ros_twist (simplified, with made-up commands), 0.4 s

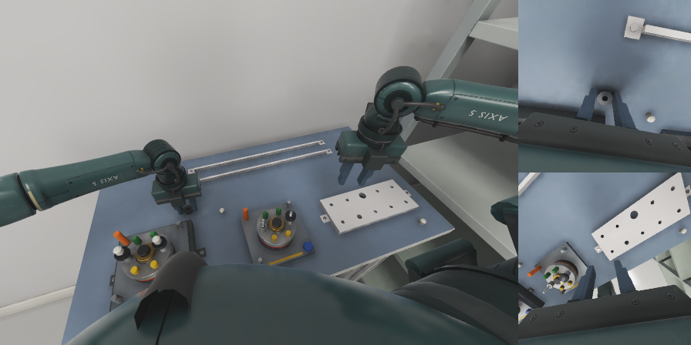R 326 -325 170, 0 0 -100, -36 -93 0, 35. L 477 72 16, 0 -1 -100, -8 -100 1, 30. Base. Camera 104 -25 530, 64 -21 -74, -32 -95 0

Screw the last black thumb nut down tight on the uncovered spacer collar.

right_twist: {linear: {x: 0.000, y: 0.000, z: 0.000}, angular: {x: 0.00, y: 0.00, z: 0.00}}
right_gripper: {position: 0.034}
left_twist: {linear: {x: 0.000, y: 0.000, z: 0.015}, angular: {x: 0.00, y: 0.00, z: 0.00}}
left_gripper: {position: 0.001}
cmd_vel: {linear: {x: 0.000, y: 0.000}, angular: {z: 0.000}}
